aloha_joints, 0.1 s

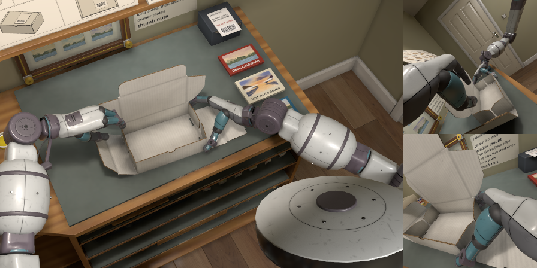R joints 46 42 -35 107 56 -36 56, 719 -80 860, 5 81 -58, 100 -5 1, 119, tips 21 -26 144, 30 144 144, 6 140 149. L joints 71 46 -38 88 123 -73 -74, 728 177 1013, 6 -54 -84, 8 84 -54, 23, tips 21 -28 153, 23 -88 155, 9 -54 93. Torso joints 463. Base. Camera -50 345 2261, 45 -26 -85, -46 -89 3
[1.247, 0.808, -0.668, 1.527, 2.155, -1.277, -1.286, 0.19, 0.021, -0.028, 0.153, 0.023, -0.088, 0.155, 0.009, -0.054, 0.093, 0.801, 0.725, -0.608, 1.866, 0.975, -0.633, 0.971, 1.00, 0.021, -0.026, 0.144, 0.030, 0.144, 0.144, 0.006, 0.140, 0.149, 0.463, 0.000, 0.000, 0.000]

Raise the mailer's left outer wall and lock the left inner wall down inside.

[1.182, 0.810, -0.592, 1.409, 2.255, -1.363, -1.412, 0.19, 0.022, -0.028, 0.153, 0.023, -0.088, 0.155, 0.009, -0.054, 0.093, 0.802, 0.724, -0.609, 1.864, 0.977, -0.634, 0.970, 1.00, 0.020, -0.023, 0.145, 0.030, 0.142, 0.145, 0.006, 0.135, 0.150, 0.463, 0.000, 0.000, 0.000]
